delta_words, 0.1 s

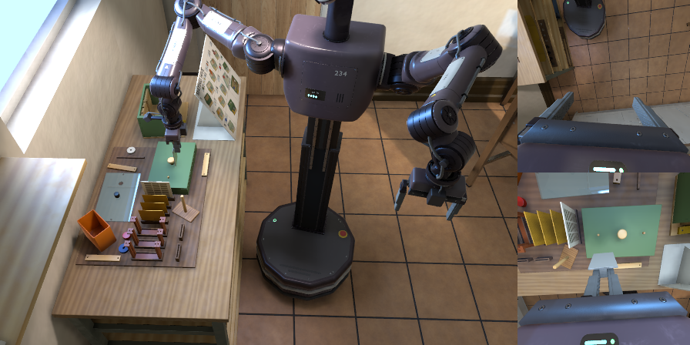R -308 1188 1095, -2 100 0, 0 0 100, 13. L 390 860 587, 0 100 0, 97 0 -24, 110. Base. Camera 2266, 0 77 63, 100 1 0

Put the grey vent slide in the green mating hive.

R left 7 up 1 away 54 tipaway 0 close 3 L right 0 tipaway 0 B500500500
